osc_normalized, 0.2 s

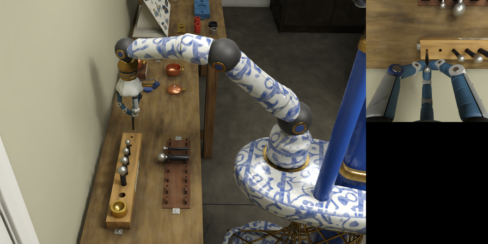R 616 22 160, 0 0 -100, 27 96 0, 3, tips 0 -11 145, 9 6 145, -6 3 145. Base. Camera 149 1090 1060, 19 -75 -63, -97 -26 1

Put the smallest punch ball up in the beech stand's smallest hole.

[0.042, 0.008, -0.003, 0.000, 0.000, 0.000, 1.00, 0.000, -0.006, 0.000, 0.008, 0.007, 0.006, -0.017, 0.010, 0.007, 0.000, 0.000, 0.000]
